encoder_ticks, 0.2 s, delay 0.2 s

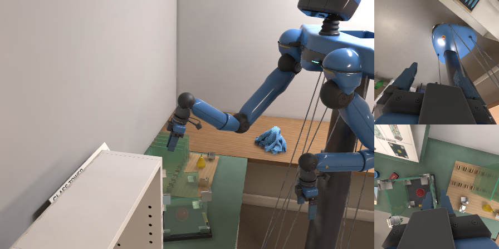R joints -18 39 86 -5 -108 12, 659 -44 320, 30 0 -95, 7 -100 2, 22. L joints 1 -50 143 0 -100 -1, 118 216 137, -12 0 -99, 0 -100 0, 94. Torso joints 806. Base. Camera 790 1391 1060, -13 -91 -40, -99 13 2
1839,2495,3021,1986,819,2180,22,2059,1476,3679,2048,912,2040,94,806,0,0,2048

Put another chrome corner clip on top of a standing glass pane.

1948,2463,3079,1968,832,2066,22,2057,1476,3679,2048,912,2042,94,806,0,0,2048
